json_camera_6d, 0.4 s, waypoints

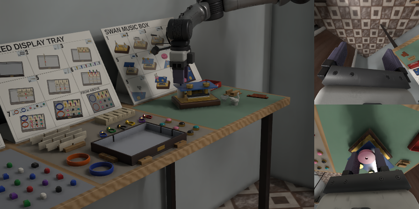R 83 -92 1619, 3 96 29, 32 -28 90, 41. L 705 -198 1423, 3 96 29, -99 -1 14, 94. Base. Camera 479, -3 -96 -29
{"right": {"position": [0.083, -0.092, 1.619], "rotation": [-0.948, -0.065, 0.311, 0.317, -0.285, 0.905], "gripper": 0.041}, "left": {"position": [0.705, -0.198, 1.423], "rotation": [-0.137, 0.293, -0.946, -0.990, -0.009, 0.141], "gripper": 0.094}, "base": [0.000, 0.000, 0.000]}

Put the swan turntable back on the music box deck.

{"right": {"position": [0.084, -0.081, 1.623], "rotation": [-0.948, -0.066, 0.311, 0.317, -0.286, 0.904], "gripper": 0.056}, "left": {"position": [0.705, -0.198, 1.423], "rotation": [-0.137, 0.293, -0.946, -0.990, -0.009, 0.141], "gripper": 0.094}, "base": [0.000, 0.000, 0.000]}
